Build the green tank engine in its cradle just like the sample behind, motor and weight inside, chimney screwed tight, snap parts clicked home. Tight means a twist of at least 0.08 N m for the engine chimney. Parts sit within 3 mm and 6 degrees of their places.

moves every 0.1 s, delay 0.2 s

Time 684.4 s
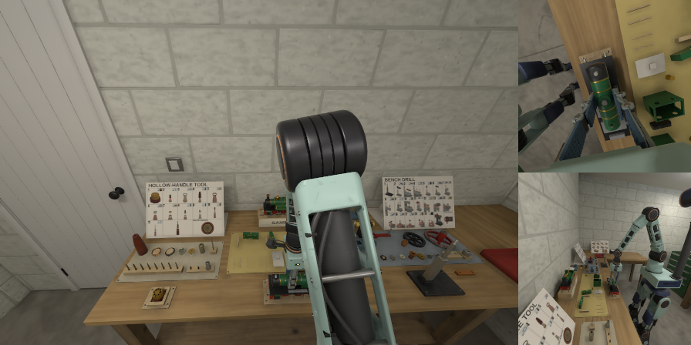C529 R529669344500600500497500600036e517524299

hold
hold
R500500500500500501510
R500500500500500501507
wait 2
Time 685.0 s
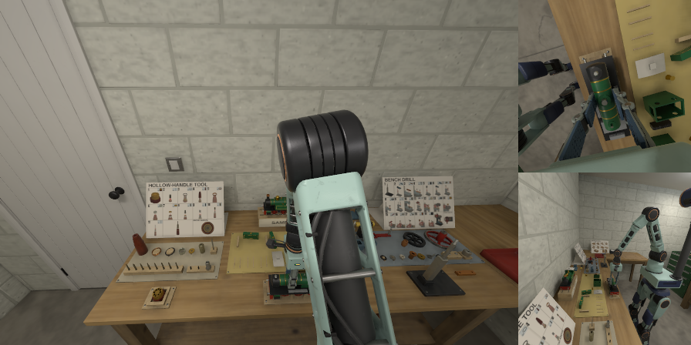C529 R529669344499600500497500600044e517524299

R500499500
R500488500
R500473500500500500489
R503472501500498500500
R508481504500496500500
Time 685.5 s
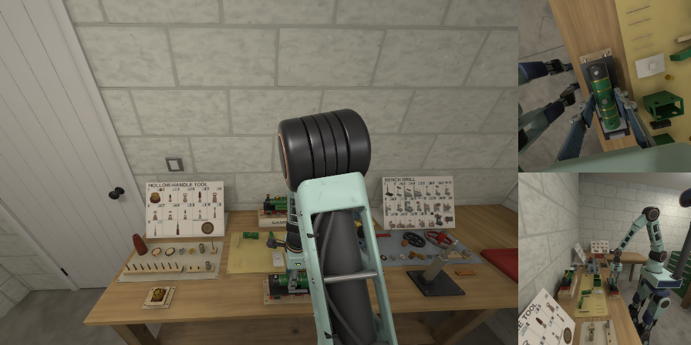C529 R529665344499600500497500600042e518521294

R515489508499488499500
R522491512500477499500
R527493515500469500500
R530496516500465500500
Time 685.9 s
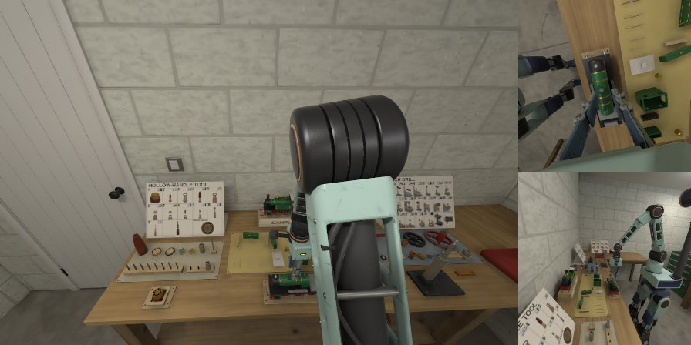C529 R534657346500600500482500598032e522519292

R531499517500463499500
R531502517500463499500
R532506517500462499500
R532508517500463500500
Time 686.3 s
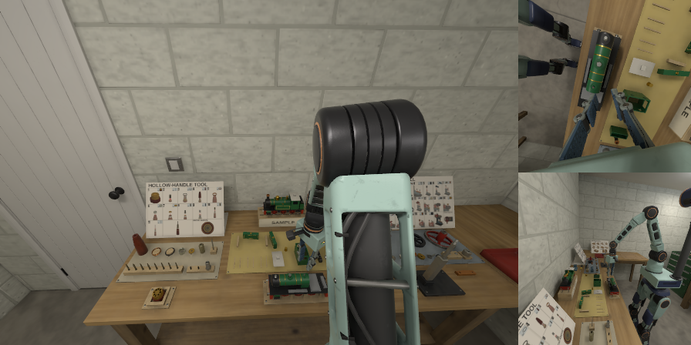C529 R547656354499600500434499576032e530521298

R532509517500463500500
R532509517501463499500
R532510517501462499500
R531510517501463499500
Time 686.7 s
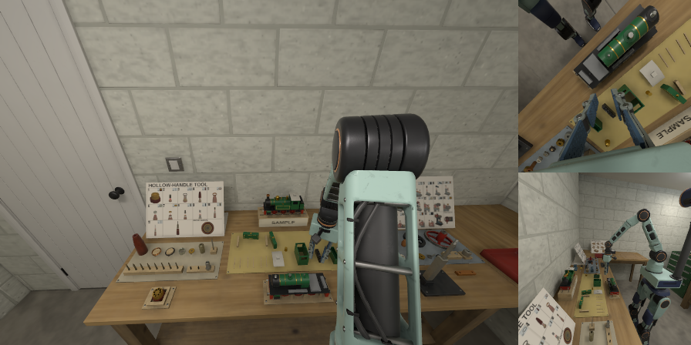C529 R561659361499600499404499528032e541527305

R532511518501463499500
R532511517500462500500
R532512517500462500500
R531512517501463499500
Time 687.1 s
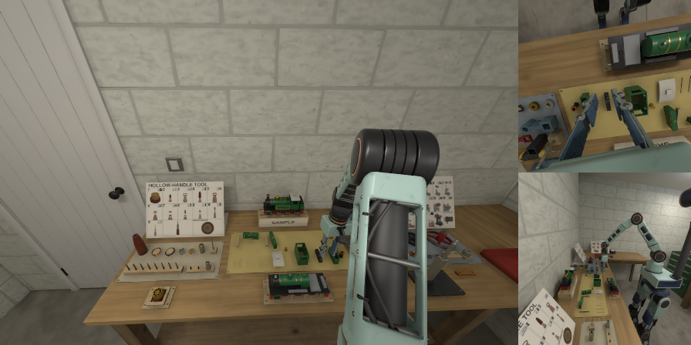C529 R577665370499600499407499464032e554534311

R531513517501463499500
R531514517501463499500
R528514515501467500500
R524512513501472500500
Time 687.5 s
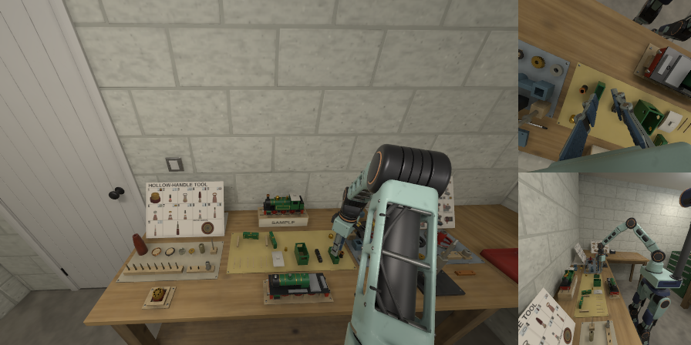C529 R589670377499600499435499424032e567543315

R517511509501483499500
R510509506501493499500
R505507503
R501505501
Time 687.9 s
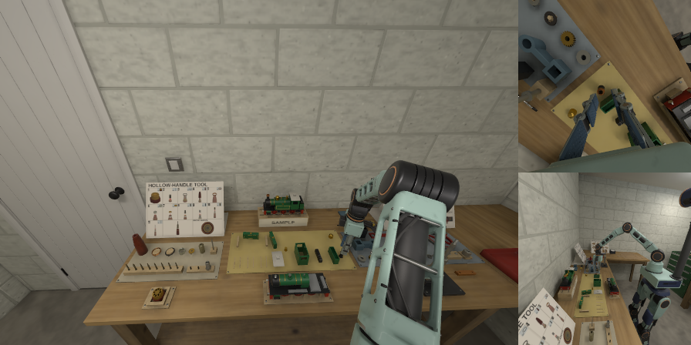C529 R598675381499600500465499406032e573551317

R500504500500500500500
hold
R500501500
hold
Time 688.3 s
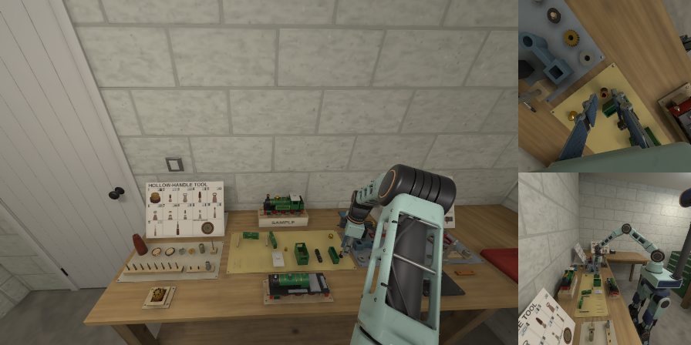C529 R599677382499600500466499406032e574552318

hold
R499508503
R497516504501500499500
R498517503
R499512501
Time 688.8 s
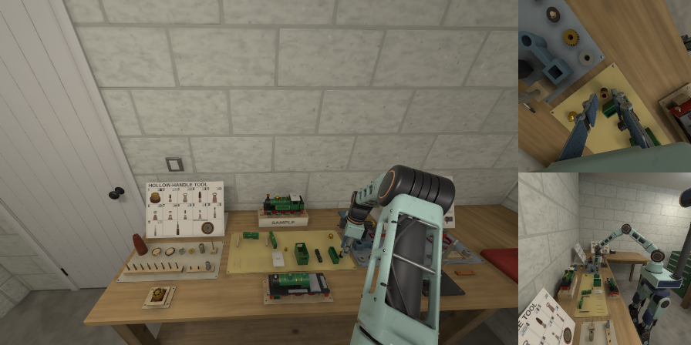C529 R598680383499600500465500406032e574554320

R500506500
hold
R500500500
R500500500500500500477
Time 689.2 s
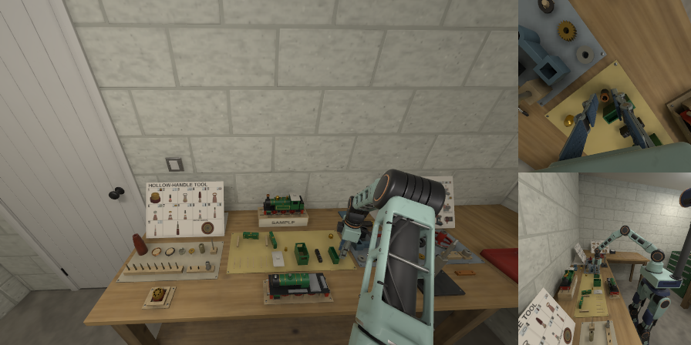C529 R598684383500600501466501406032e574556321

hold
hold
hold
hold
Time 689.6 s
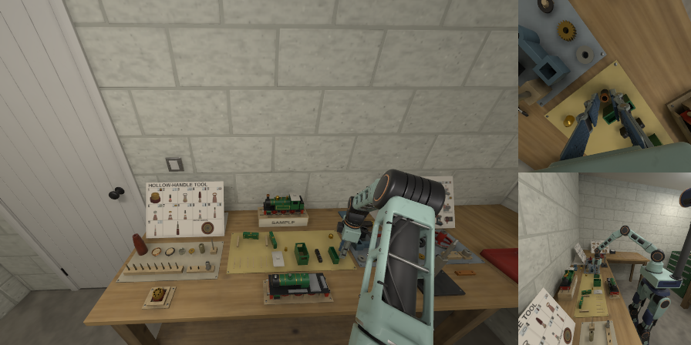C529 R598684383500600501466501406018e574556321

hold
hold
hold
R500497500
R499491500
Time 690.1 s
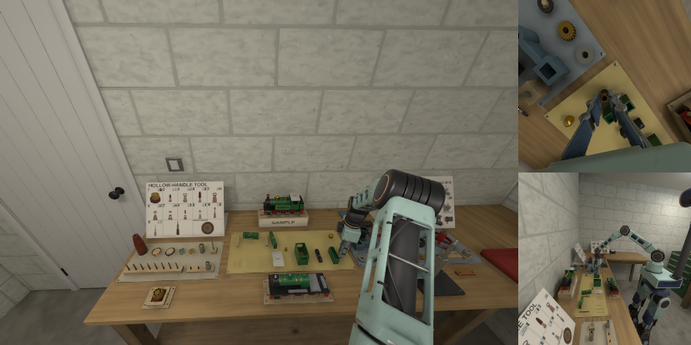C529 R598684383500600501466501406018e574556321

R494474497500498500500
R486460493499494500500
R473462487499484500500
R461473481499475500500
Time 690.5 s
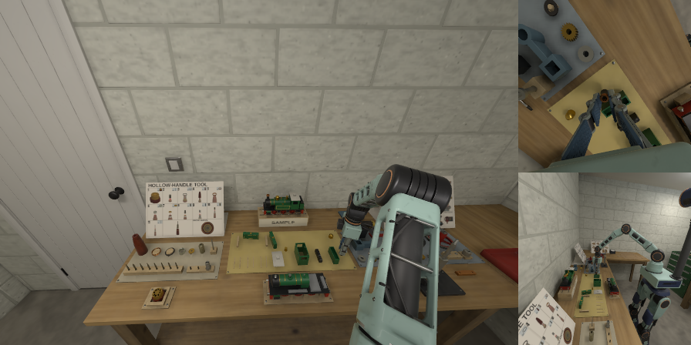C529 R595674382500600501469501405018e572549317

R453479478499469500500
R449480476499465501500
R446480475498463501500
R447481475498464500500
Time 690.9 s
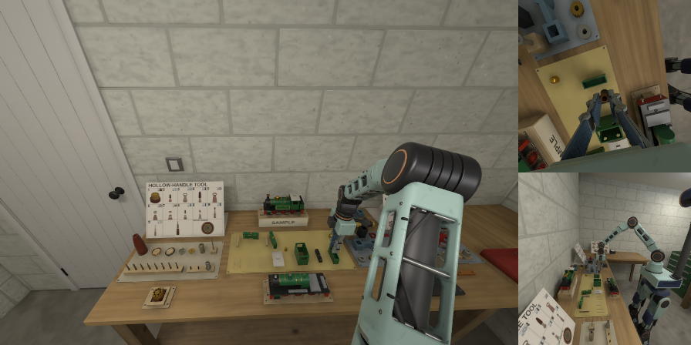C529 R575663372500600501515501401018e565535307

R446482476499464500500
R445483475499463501500
R446485474499463501500
R446487475499463500500
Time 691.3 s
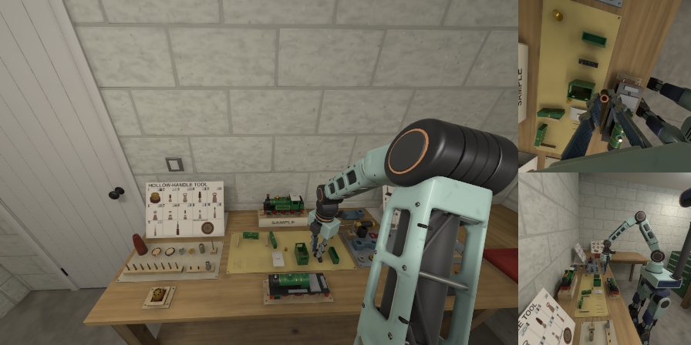C529 R552655362501600500565500424018e556525297

R444492475499462500500
R445498475499463500500
R451502477499467500500
R460504481499473500500
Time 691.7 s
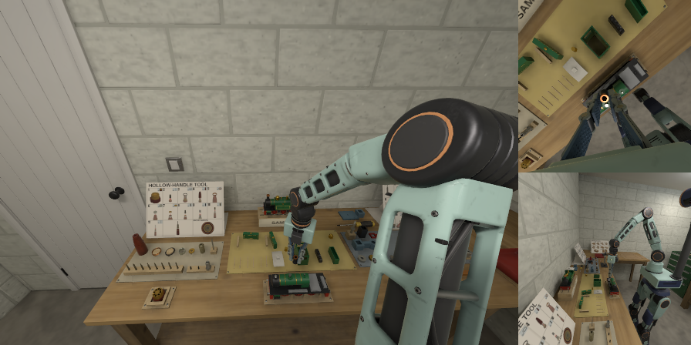C529 R526651349502600500597498477018e549520291

R472505487499483501500
R484506493499493501500
R493506497
R498506500
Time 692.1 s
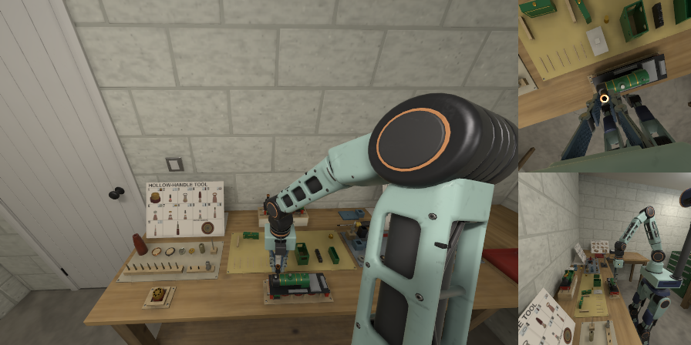C529 R515653344502600500600498499018e546520292

R500504500
R500502500
R500501500
hold
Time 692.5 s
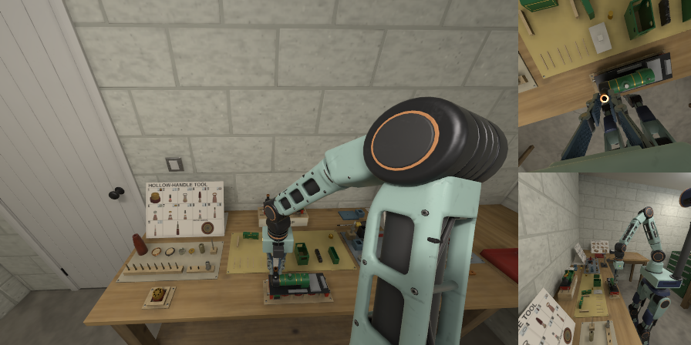C529 R515655344502600499600498499018e546520294

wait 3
R501501499
R502502498501500501500
R502503499
R501503500
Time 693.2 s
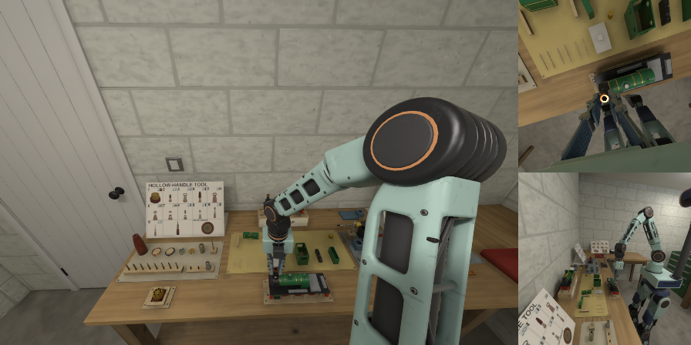C529 R515656343501600500600499499018e546520293

R499504500
R499504500
R500504500500500499500
R501504500
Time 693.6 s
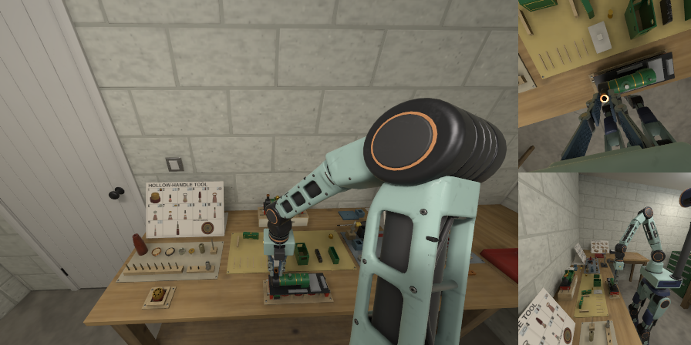C529 R515657343501600500600499499018e546521295

hold
R500501500
hold
hold
R500501500500523500504
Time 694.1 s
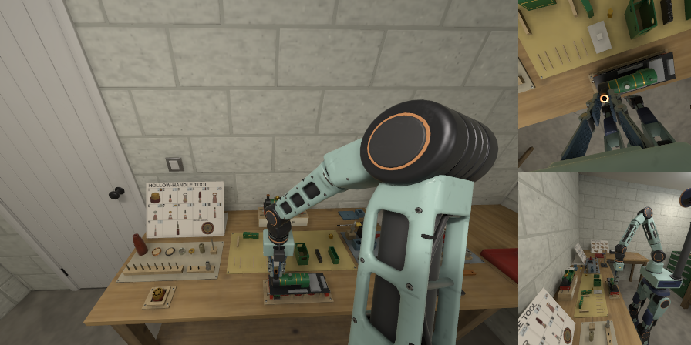C529 R515658343501600500600499499018e546521296

R500501500500546500500
R500501500501554500500
R500501500501556500500
R501501500501555501500
